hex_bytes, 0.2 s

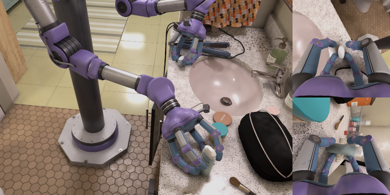R 183 625 376, 48 29 -83, -52 -66 -54, 56, tips 0 -38 179, 38 0 179, 0 38 179, -39 0 179. L 170 645 907, -32 80 -51, -91 -42 -8, 47, tips 0 33 178, 34 0 178, 0 -33 178, -32 1 178. Camera 674, 1 70 72, 100 -2 0

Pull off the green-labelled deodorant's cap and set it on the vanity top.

80380F799800800800B658008008008008008008008008008008008008088147A5800800800B168008008008008008007FA7F280E800800800
